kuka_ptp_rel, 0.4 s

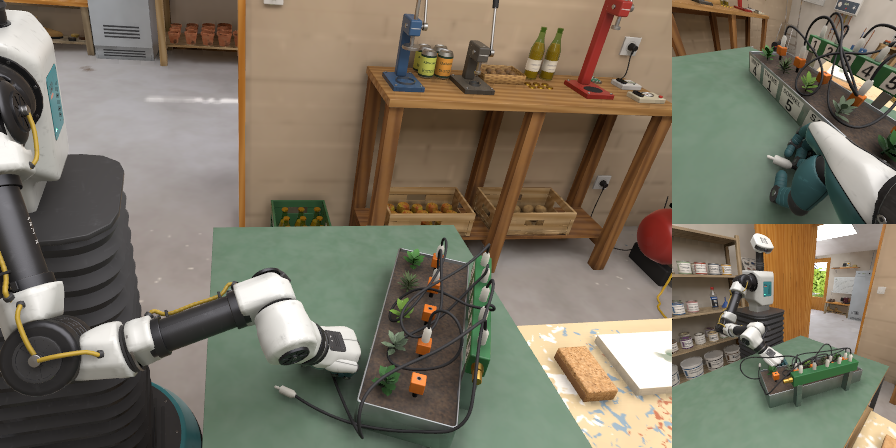R joints 12 38 97 59 -68 4, 497 -343 -4, -4 38 -93, 99 11 0, 11, tips 18 28 106, 17 66 108, 6 43 74, -10 40 66, -21 39 60. Torso joints 349. Base. Camera 282 -960 701, 27 80 -54, 96 -26 9

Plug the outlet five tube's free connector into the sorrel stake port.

GRIP(2.5)
SET_thumb({thumb_x -0.9, thumb_y 2.7, thumb_z 0.1})
SET_index({index_x 0.4, index_y -6.2, index_z 0.2})
